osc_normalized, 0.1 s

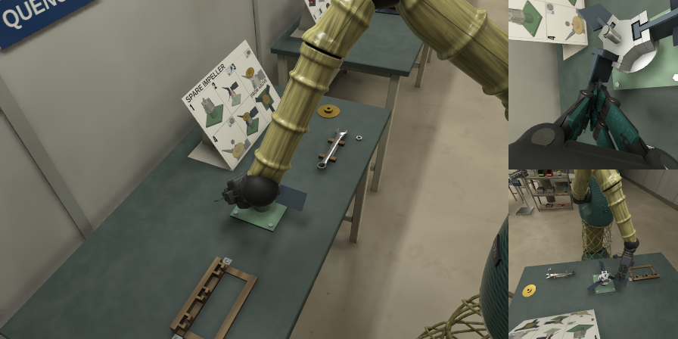R 814 -108 138, 57 -43 -71, -56 42 -71, 3. Camera 427 544 949, 31 -65 -69, -93 -35 -8

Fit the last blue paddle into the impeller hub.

[0.000, -0.001, -0.014, 0.000, 0.000, 0.000, 1.00]
